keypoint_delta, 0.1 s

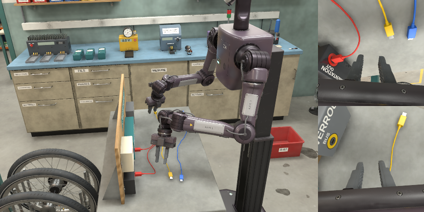R -68 867 1603, -24 90 35, 84 1 54, 29. L -17 876 1121, -15 91 -39, 94 0 -35, 29. Base. Camera 974, -1 46 89, 100 3 0

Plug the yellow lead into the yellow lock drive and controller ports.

R497513546511500515518500502 L507510509518501502514501487 B500500500
